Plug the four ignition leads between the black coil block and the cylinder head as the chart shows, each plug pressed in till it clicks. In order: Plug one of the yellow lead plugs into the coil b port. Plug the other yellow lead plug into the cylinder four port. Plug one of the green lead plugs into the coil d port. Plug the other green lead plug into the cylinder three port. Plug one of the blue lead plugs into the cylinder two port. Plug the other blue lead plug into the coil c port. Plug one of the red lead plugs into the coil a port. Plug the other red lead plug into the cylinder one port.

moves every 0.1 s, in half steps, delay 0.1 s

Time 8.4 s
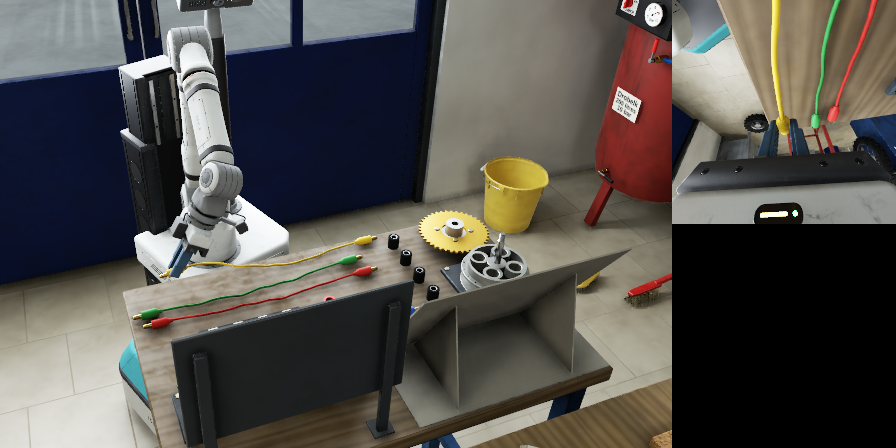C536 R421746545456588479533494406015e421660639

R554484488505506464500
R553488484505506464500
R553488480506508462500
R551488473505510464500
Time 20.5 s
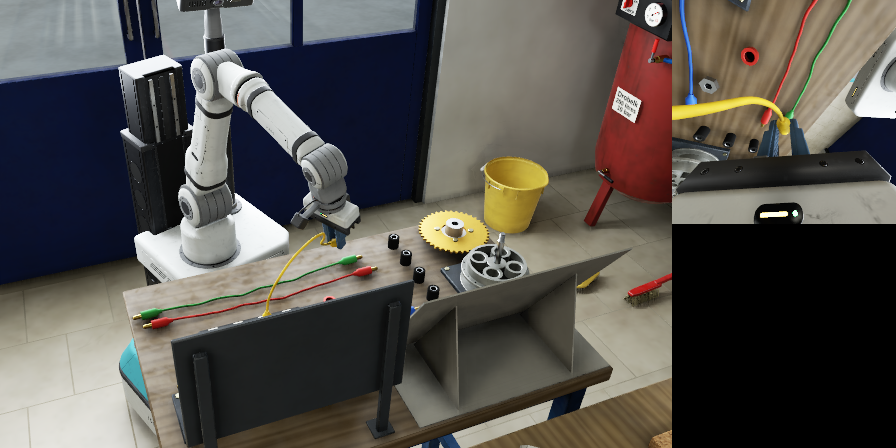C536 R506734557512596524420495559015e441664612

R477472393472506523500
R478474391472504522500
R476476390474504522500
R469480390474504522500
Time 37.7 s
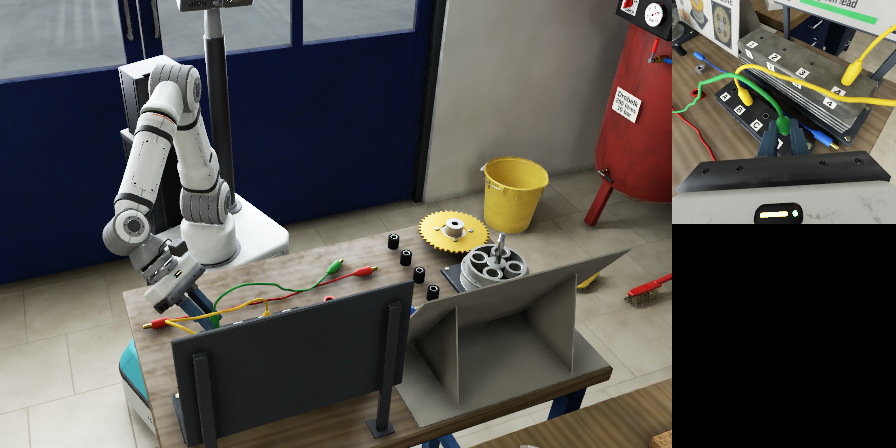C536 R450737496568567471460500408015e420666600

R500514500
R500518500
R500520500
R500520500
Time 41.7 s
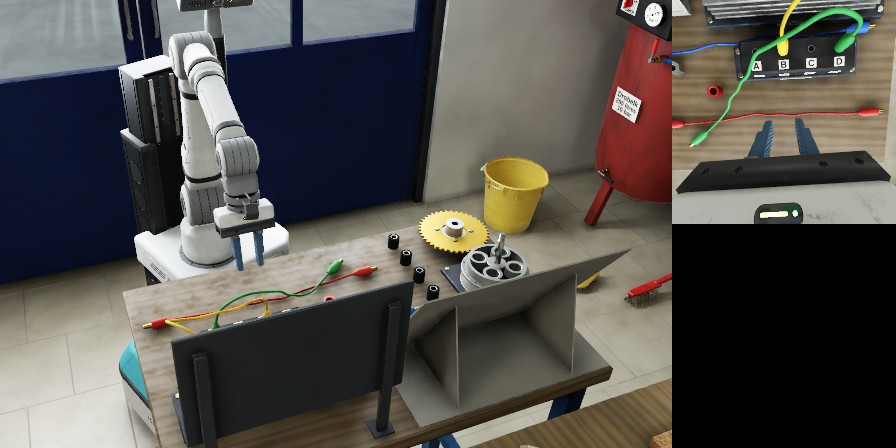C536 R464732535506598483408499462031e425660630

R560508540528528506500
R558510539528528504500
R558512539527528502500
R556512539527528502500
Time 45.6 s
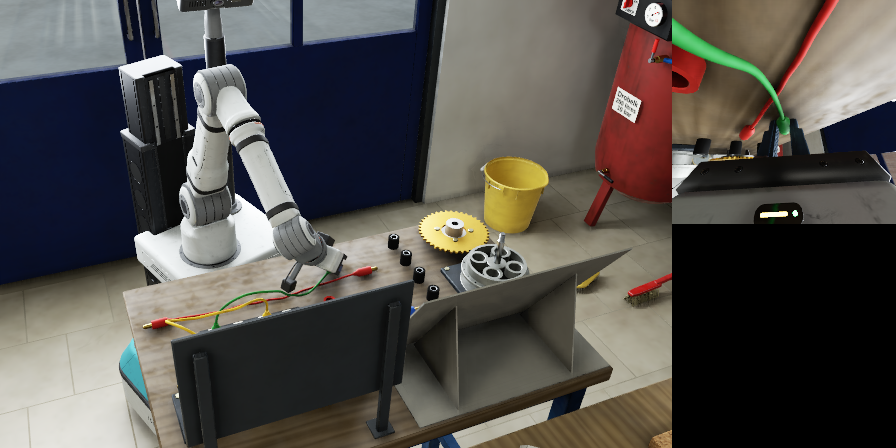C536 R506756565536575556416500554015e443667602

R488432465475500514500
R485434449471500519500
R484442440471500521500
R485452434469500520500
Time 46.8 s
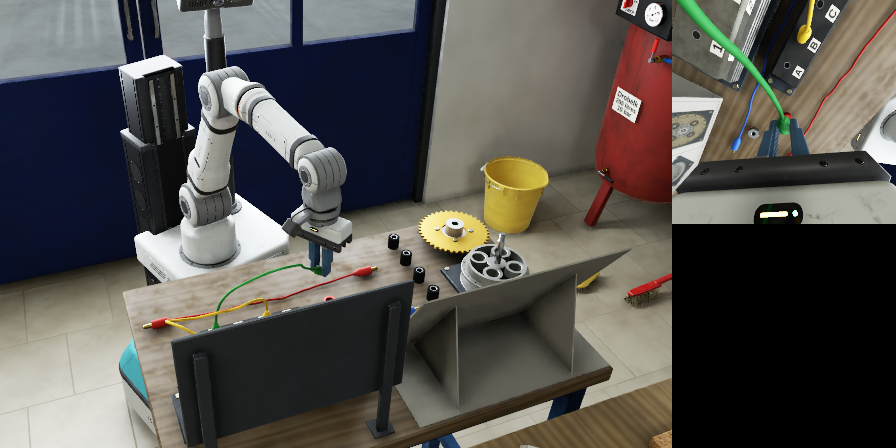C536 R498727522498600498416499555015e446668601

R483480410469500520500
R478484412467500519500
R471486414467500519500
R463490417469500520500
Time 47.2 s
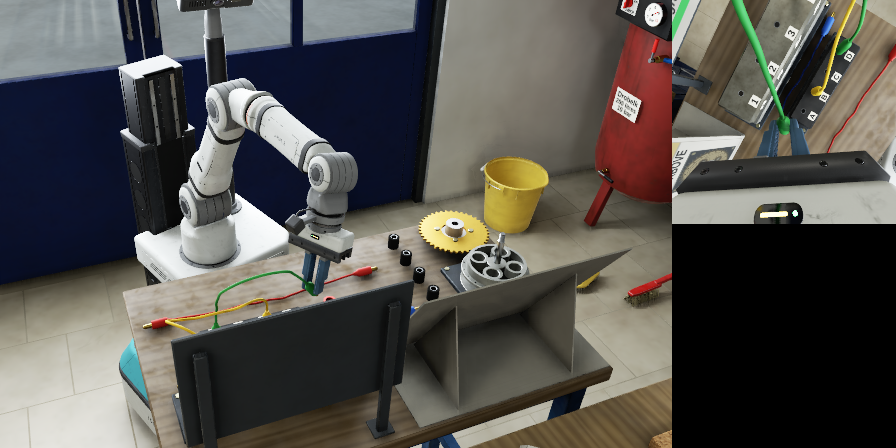C536 R494722503484596475416500555015e450672595

R458496420469500520500
R451502421469500520500
R446506422469498520500
R442512422469500520500
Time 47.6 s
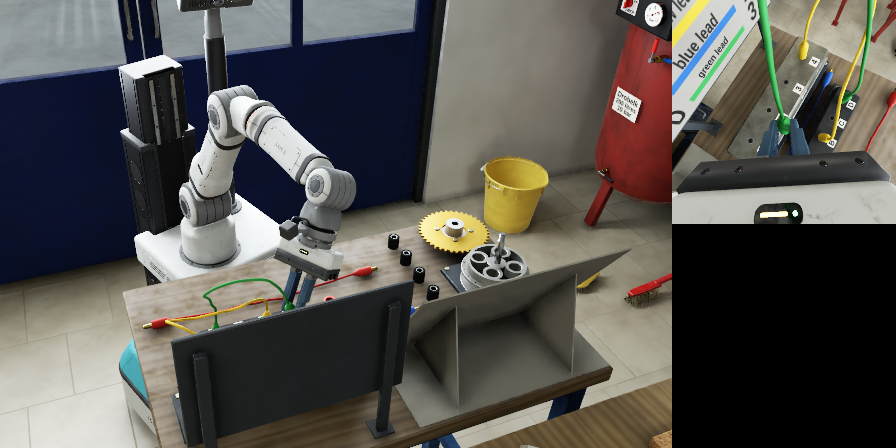C536 R484721486470584455417500555015e451674591

R439520423469500520500
R448522433475500516500
R466518455485498511500
R483512476492498505500
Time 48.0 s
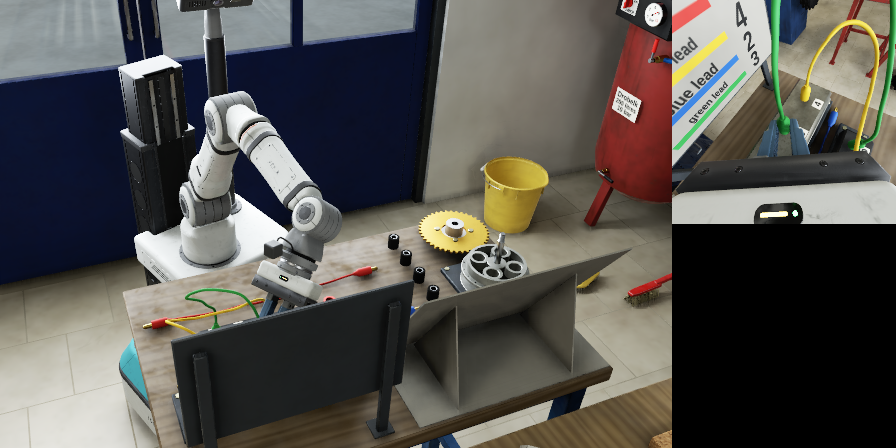C536 R473725471460569440417500555015e450676587

R493506491
hold
hold
hold
R496504505
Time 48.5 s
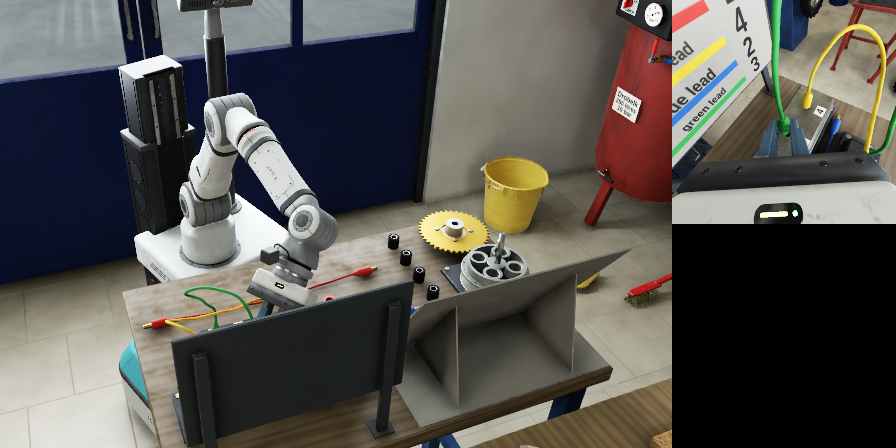C536 R471726469460567438416500554015e450676586

R495508507502502501500
R496510505
R499514502
R500516500
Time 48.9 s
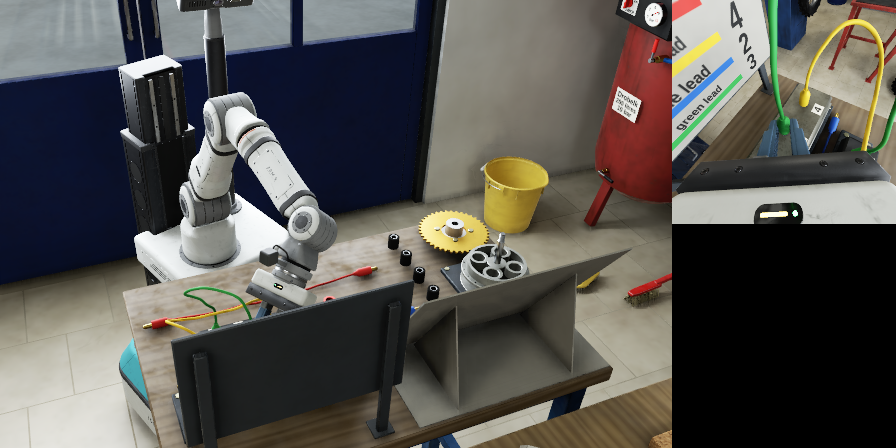C536 R471728470459568439417500555015e450676586

R500518500
R500520500
R500524500503498499500
R499526502
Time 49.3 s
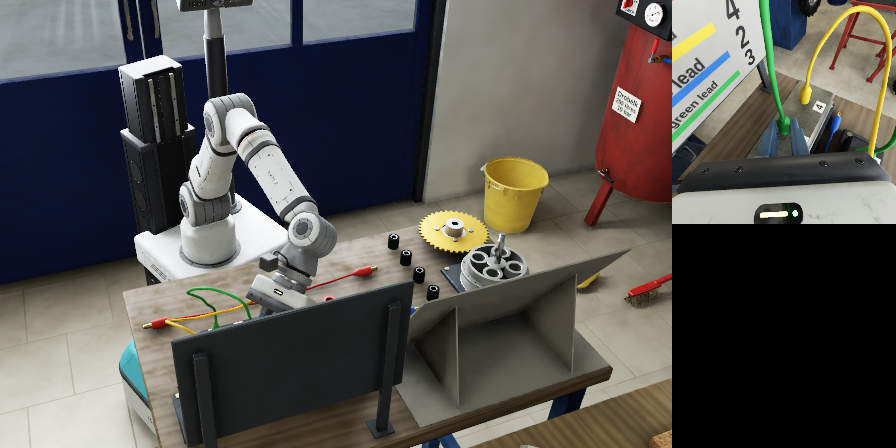C536 R471731469459567438417500555015e450676586

R499524502
R499528502504502500500
R500530500507502498500
hold
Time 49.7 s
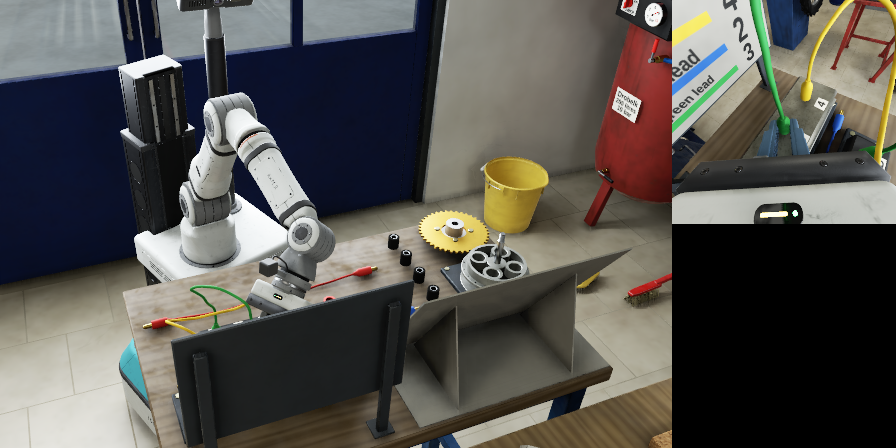C536 R471733469460567437416500554015e450676586

R498524499510500495500
R498524499513500494500
R498524499514500492500
R498524499515500493500
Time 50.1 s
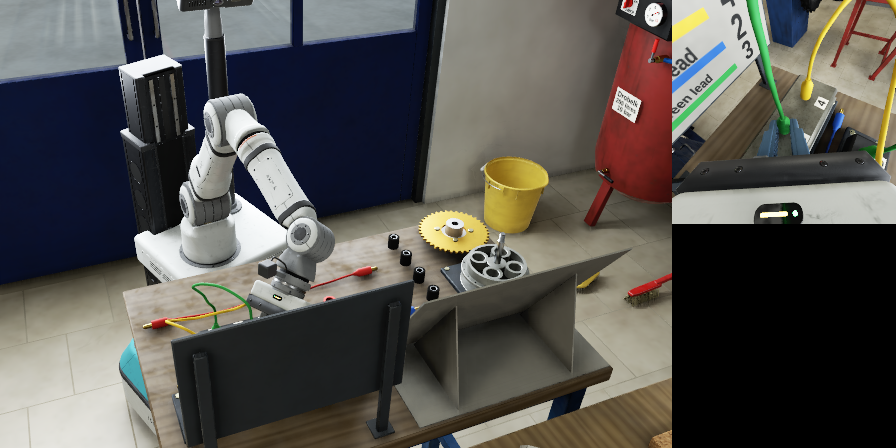C536 R471733469461569439416500554015e450677585

R498522499513500494500
R498514499507502498500
R500508500499500502500
R500502500497500503500
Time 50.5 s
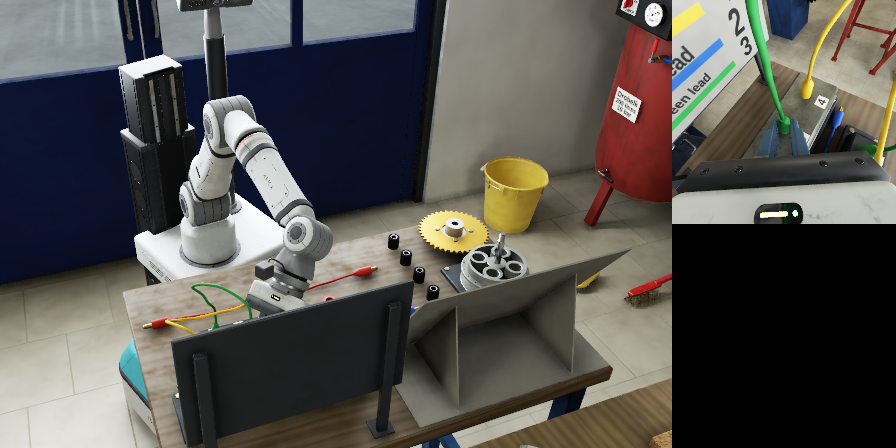C536 R471734469462572442416500555015e450677584

R499498502
R497496501
hold
hold
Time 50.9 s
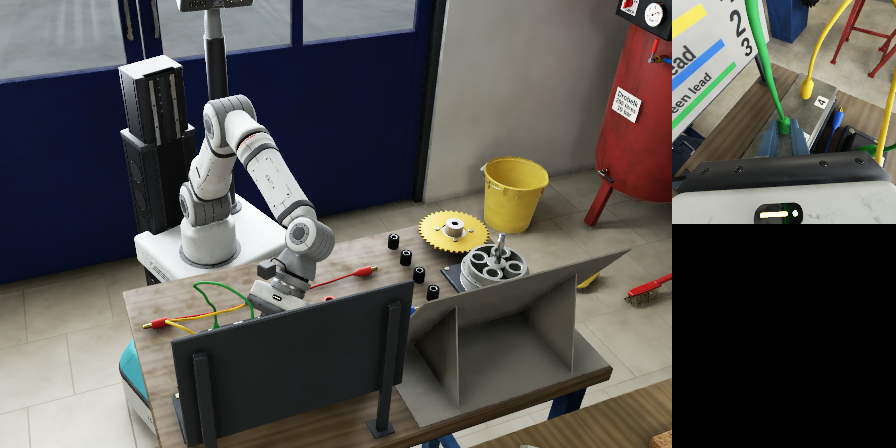C536 R471734470461570441416500554015e449677585

R499496502499502502516
hold
R499496502500500500500
R500500500
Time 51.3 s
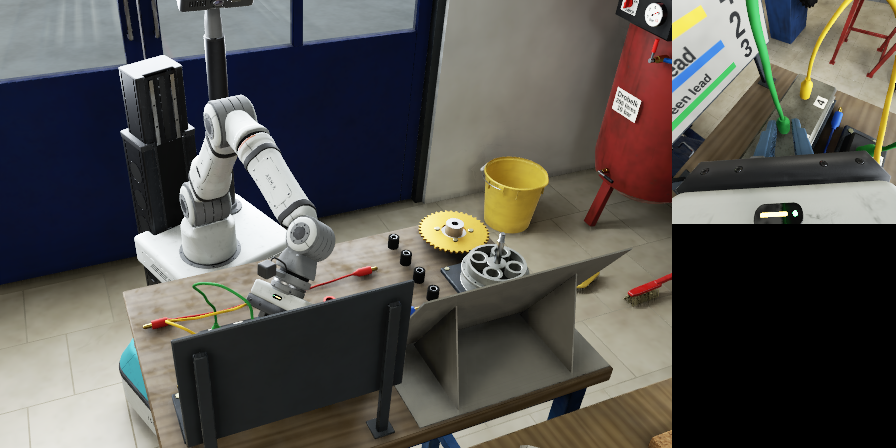C536 R471733470460570441417499555021e450677585

hold
hold
R504498506
R514492520
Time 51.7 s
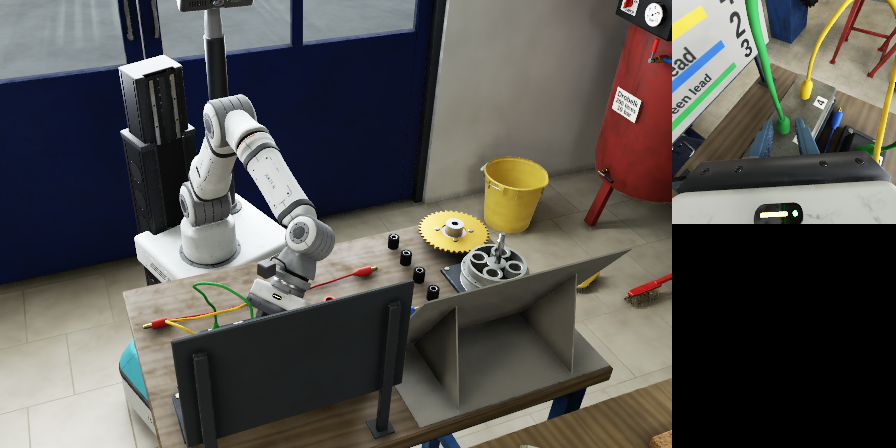C536 R471733470461570441416500555031e450677585

R528482539503502499500
R539476556509504493500
R547476561518508487500
R554480561524510483500
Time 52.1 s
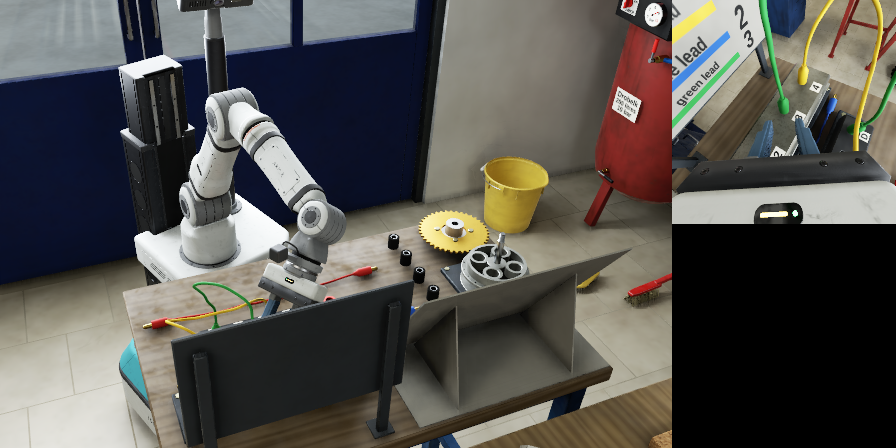C536 R476730477461573443417500556031e450675589

R561488560526512482500
R563494559527512480500
R565498555528512478500
R566502551528512478500
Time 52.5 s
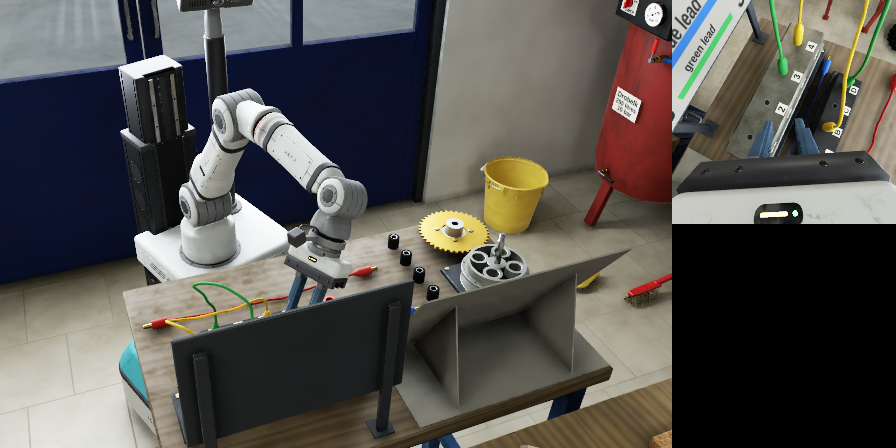C536 R490727492469588463423500563031e454676590

R569506550526512476500
R571510551526512476500
R569512550526512476500
R569516548525512475500
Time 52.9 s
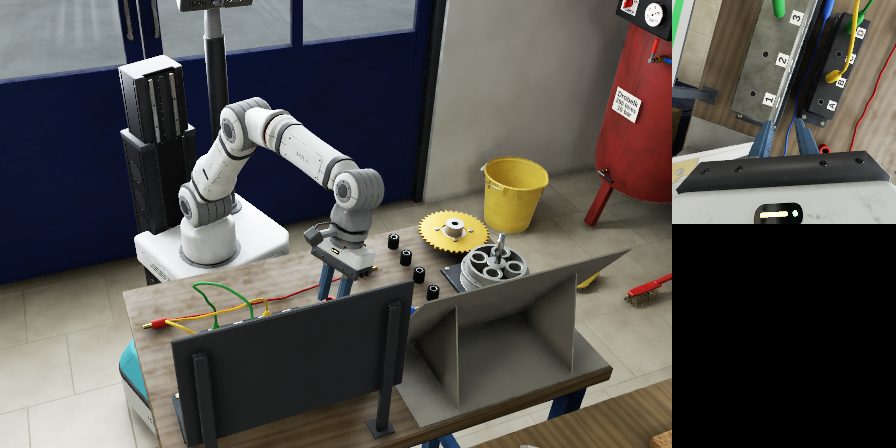C536 R505728503482597483429500570031e459679587

R570518546525512475500
R570520546523512474500
R569526544523512474500
R566530545523512473500
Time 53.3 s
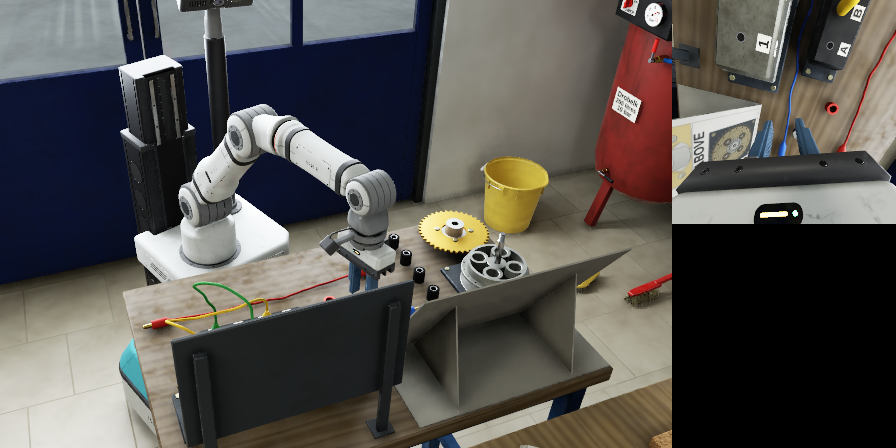C536 R520732512500600500435500576031e462682585

R565536542521512472500
R564540540521514472500
R558542537521514472500
R549546529520512471500
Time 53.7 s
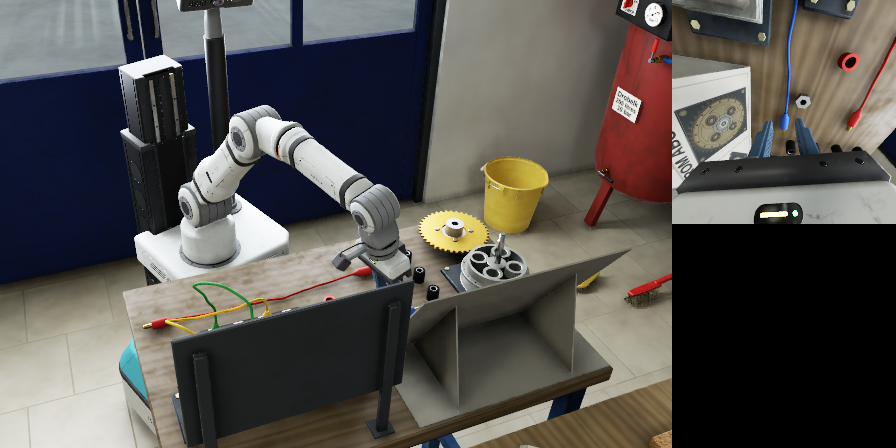C536 R533738521517598513442499581031e463683585

R534538522516510474500
R519526512513510477500
R509516504508506484500
R504506501
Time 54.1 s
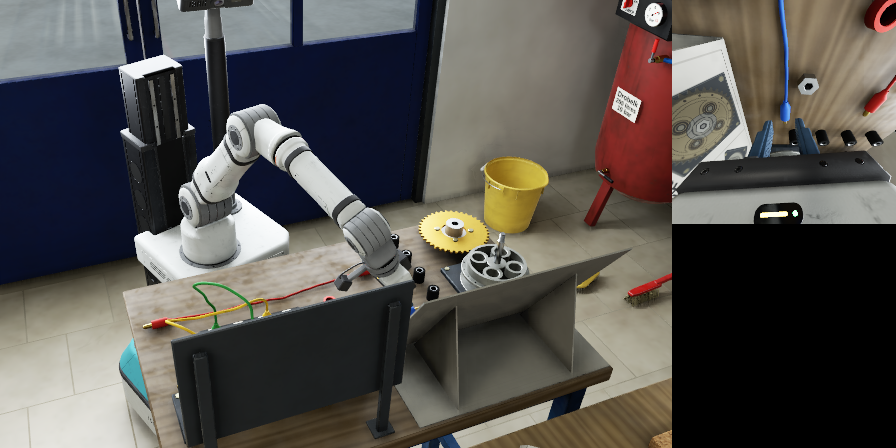C536 R541747526538590523449499586031e462682585

hold
hold
hold
R509506510507506488500
R519514518514510475500
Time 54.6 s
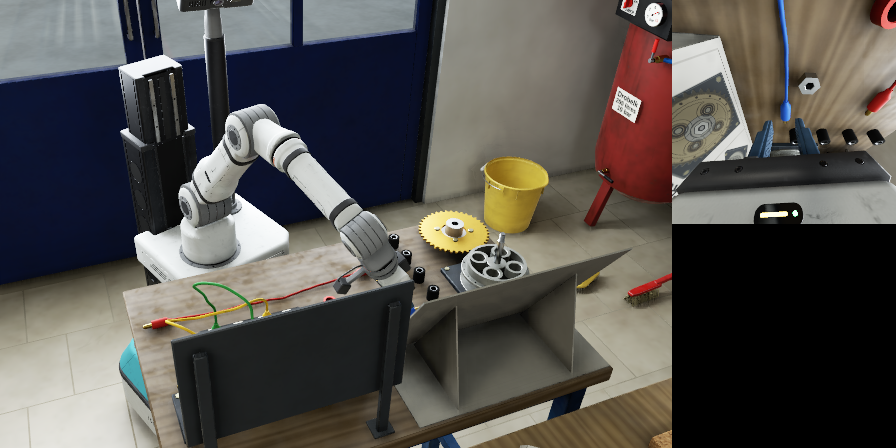C536 R541747526539589524449500586031e461682584

R515526516516512470500
R509536510515512472500
R503536503509508482500
R502528501
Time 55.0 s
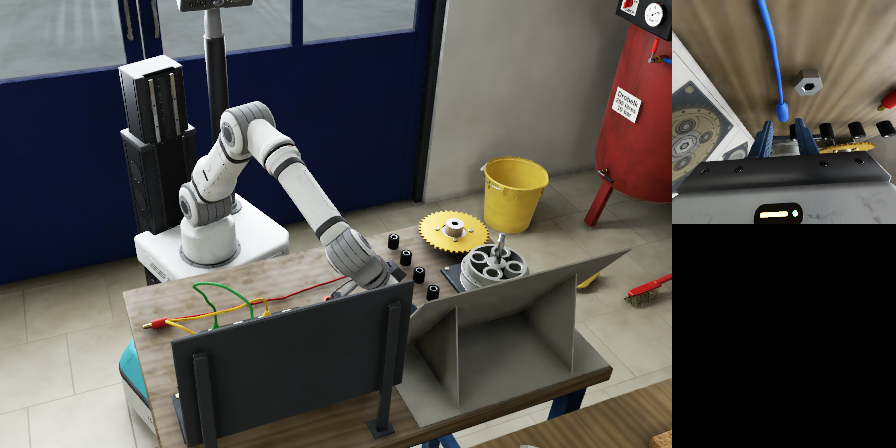C536 R544752529558576528456500590031e458681584

R500520500
R500512500
hold
hold
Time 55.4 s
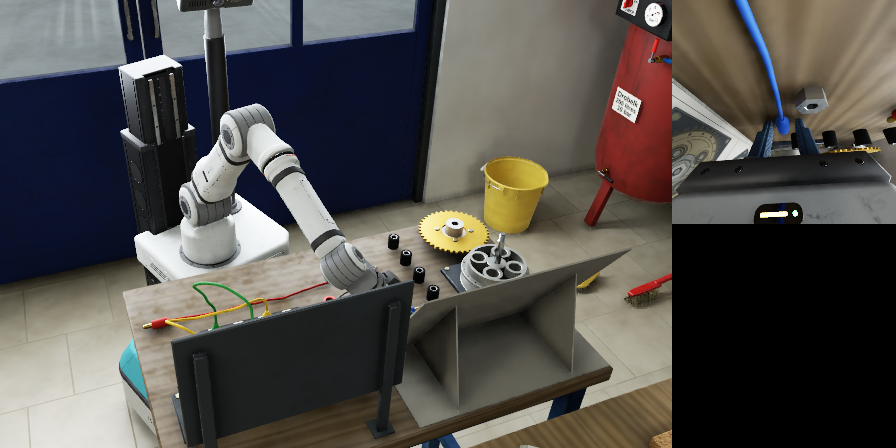C536 R545757529560574529457500590031e459681583

R500502500500500500469
hold
hold
hold
hold
